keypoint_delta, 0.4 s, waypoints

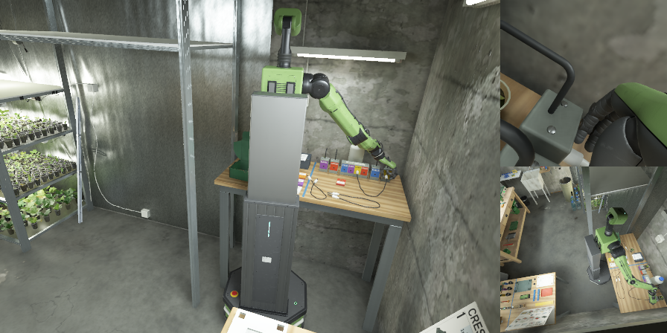R 862 760 1652, 9 100 2, 93 -7 -37, 26, tips 15 26 124, 24 67 125, 6 67 125, -10 41 66. Base. Camera 1688, 2 40 92, 100 -4 0

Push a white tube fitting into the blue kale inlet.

R494473500505501467498497475t500500500i500500500m500500500r500500500 B500500500
